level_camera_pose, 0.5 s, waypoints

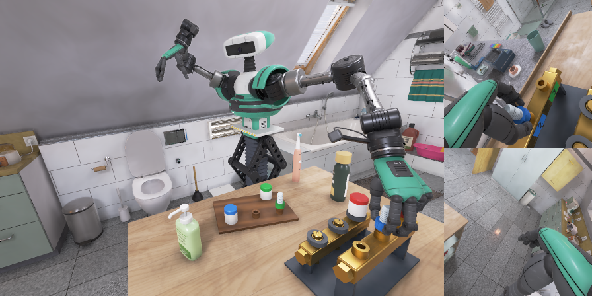R -212 -3 949, 0 100 0, -89 0 -46, 96, tips 15 -12 123, 21 106 124, 4 106 125, -13 107 122, -28 104 102. L 326 319 357, -1 100 -1, 10 1 99, 29, tips 21 -23 124, 24 -68 125, 5 -67 125, -10 -43 56, -22 -42 51. Base. Camera 1393, -2 34 94, 100 7 0
R447499487500600500411500454096t500500500i500500500m500500500r500500500l500500500 L581580339499600499510501599029t500500500i500500500m500500500r500500500l500500500 B500500500

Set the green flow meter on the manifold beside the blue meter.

L582578339499600499510501599040t495504500i500495500m501493500r500504509l501503507
